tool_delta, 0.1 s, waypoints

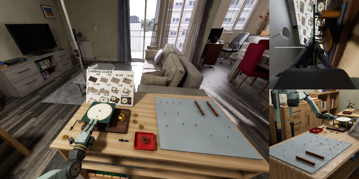R -254 522 409, 10 -2 99, 0 100 2, 4. Base. Camera 606, 0 56 83, 100 0 0

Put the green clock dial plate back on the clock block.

R500503500500500500496 B500500500
